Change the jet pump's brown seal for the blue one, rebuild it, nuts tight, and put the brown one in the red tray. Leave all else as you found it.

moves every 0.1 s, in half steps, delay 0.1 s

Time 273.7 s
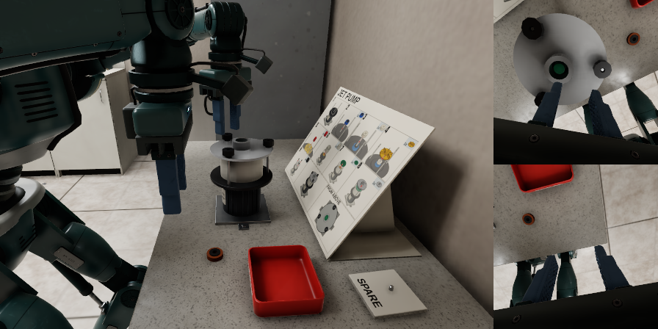C524 R476553334499600500508500400050e431507275 L488552408500600500445500416037e454501475

L501500484500394500500
L502500486500394500500e498482485
L501500484499394499500e498480485
L502500483499394499500e496478483
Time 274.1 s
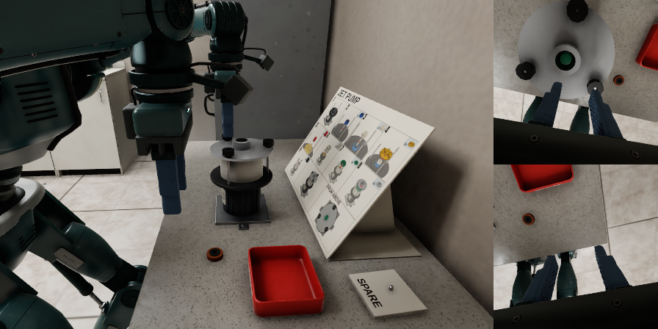C524 R476553335499600500508500400050e431507275 L488552404500600500530500405037e454497471

L502502483500396500500
L501502484500394500500
L501502484499394499500
L502506483499406499500e499486480
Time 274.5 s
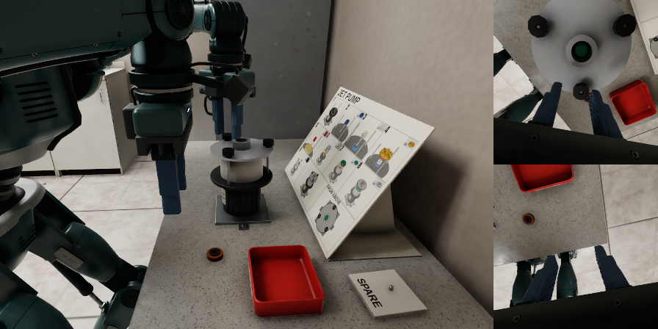C524 R476553334499600500508500400050e431507275 L488553401500600500583500445037e453494468

L503512479500424500500e500490476
L503512481500450500500e502496480
L501508490500478500500
hold
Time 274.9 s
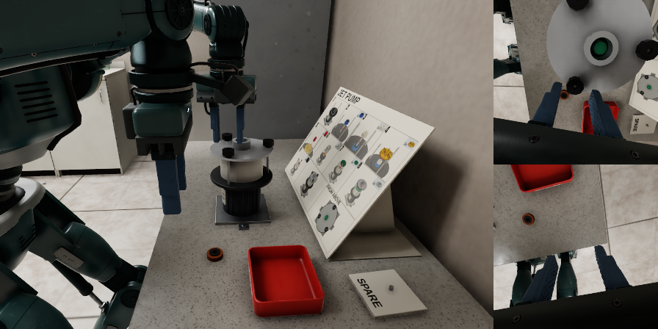C524 R476553334499600500508500400050e431507275 L489555397500600501599500490037e454492463

hold
hold
L499506501500490500500
L499514501500480500500
L499526501500482500500
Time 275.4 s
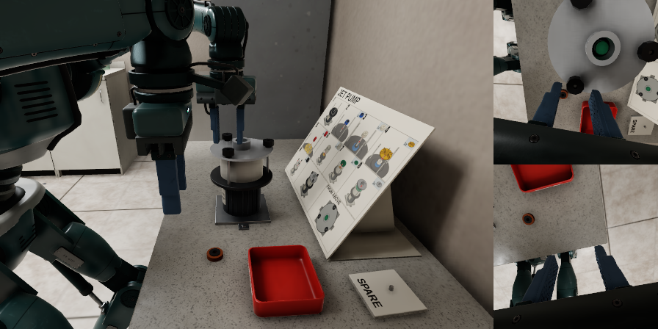C524 R476553335499600500508500400050e431507275 L488555397500600500600500493037e454492463

L499532501
L500528500500498500500
L500518500
hold
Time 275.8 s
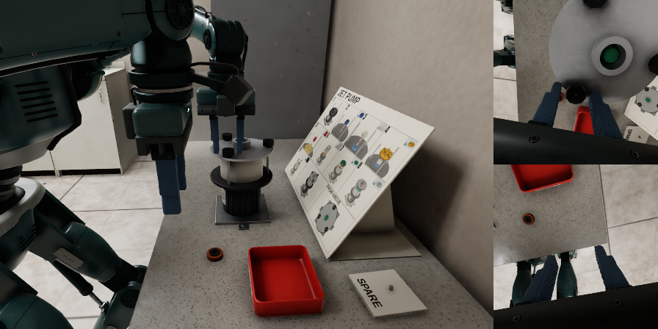C524 R476553335499600500508500400050e431507275 L488561397500600500600500501037e454495463

L500502500
L500500500500500500463
hold
hold
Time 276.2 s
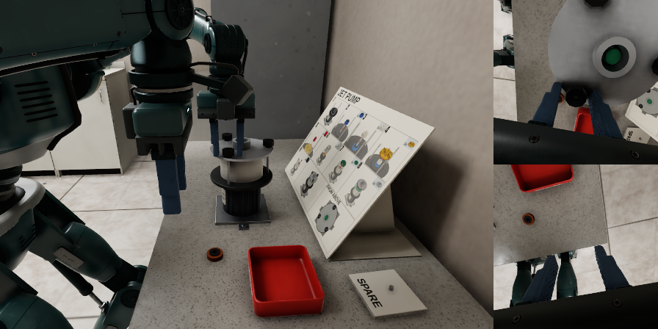C524 R476553335499600500508500400050e431507275 L488562397500600500600500501034e455495464

hold
hold
hold
L500500500500546500500
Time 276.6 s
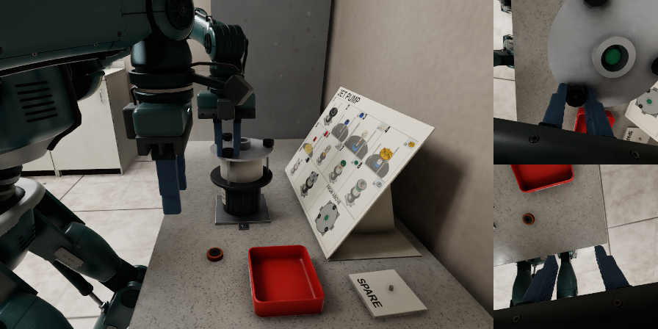C524 R476553335499600500508500400050e431507275 L488562397500600500600500501023e455495463

L500500500500594500500e503512505
L499500499500612500500
L499500499500614500500
L497500500501614501500e504516504
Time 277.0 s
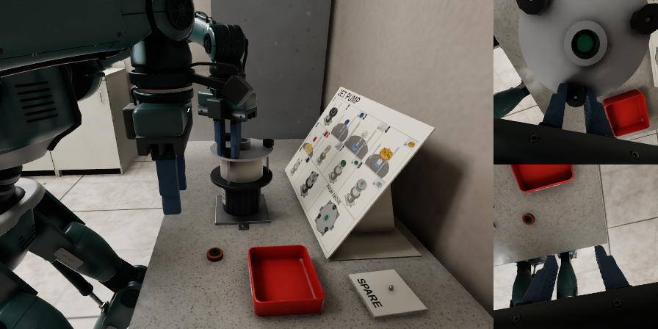C524 R476553335499600500508500400050e431507275 L488562397500600500574500433023e456499465

L497500500501614501500
L497500500501614501500
L497500500501614501500e504514501
L497500500501616501500
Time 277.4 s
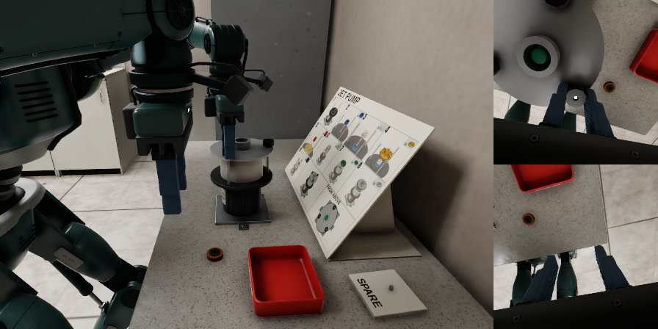C524 R476553335499600500508500400050e431507275 L489562397501600500501500400023e457502466

L497500500501616501500
L497500500501616501500e503512500
L497500500501614501500
L497500500501614501500
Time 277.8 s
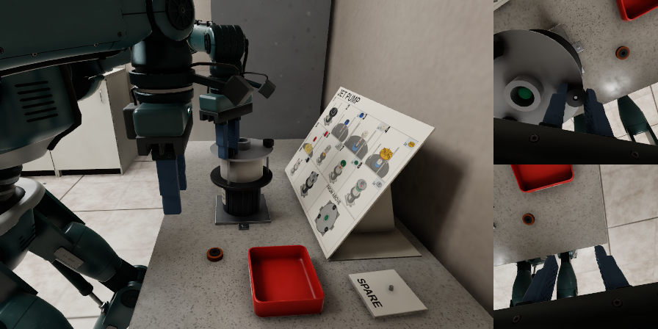C524 R476554335499600500508500400050e431507275 L489562397500600499433500425023e457505466

L497500503501616501500e501510501
L499500501503616500500
L499500501503616500500
L499500501501616501500e501512501
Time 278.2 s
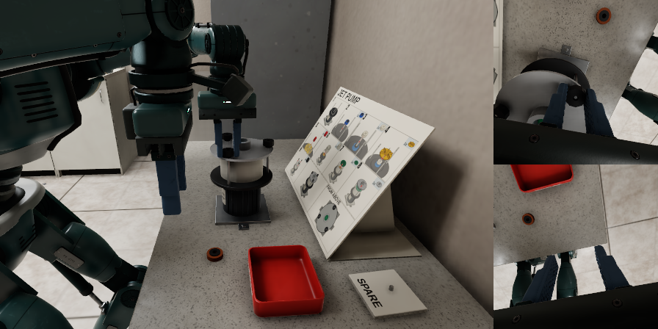C524 R476553334499600500508500400050e431507275 L488562397500600500400500509023e458508466

L499500501500616500500
L497500500500618500500e501508501
L497500500500618500500
L497500500501618501500e501506499
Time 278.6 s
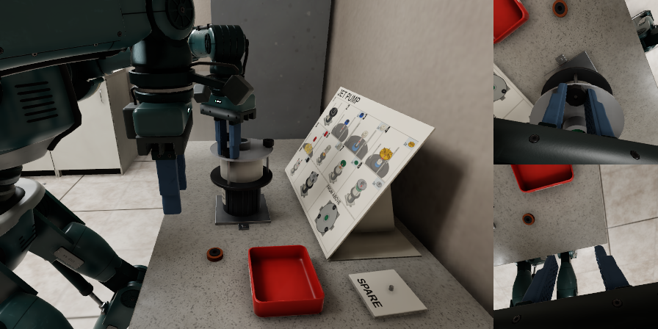C524 R476553335499600500508500400050e431507275 L489562397500600500440500580026e458510466

L497500500501616501500
L499502501500606500500
L499502501500594500500e500504503
L500502500501590501500
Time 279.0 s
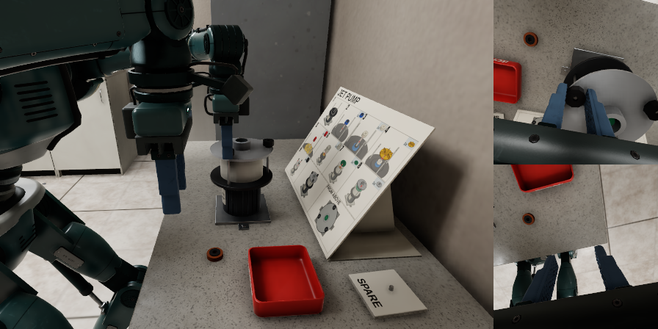C524 R476553335499600500508500400050e431507275 L488562397500600500503500600025e458512466

L500502500501584501500
L500500500500554500500
hold
hold
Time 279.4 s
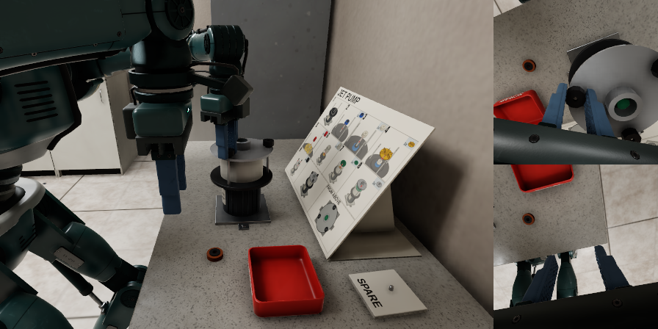C524 R476554335499600500508500400050e431507275 L488562397500600500549500587024e459512466

hold
L500500500500500500513
hold
hold
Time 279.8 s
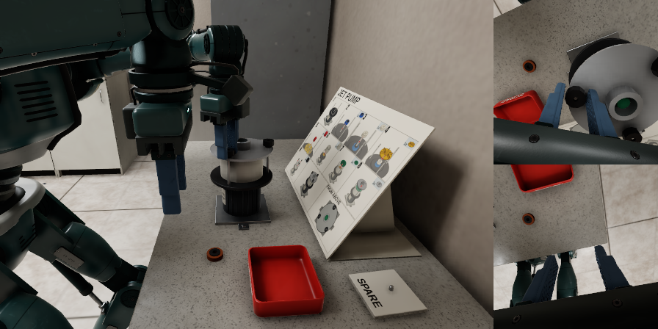C524 R476553335499600500508500400050e431507275 L488562397500600500549500587033e459512466

hold
L500490500
L500470500
L506458503500486500500
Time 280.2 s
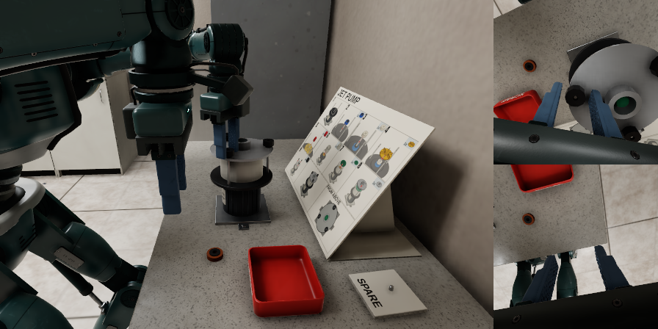C524 R476553335499600500508500400050e431507275 L488561397500600500549500587037e459512466

L518458510500460500500e494472500
L522470514500430500500e496476499
L518484513500406500500e496484502
L513494509500392500500e496490504
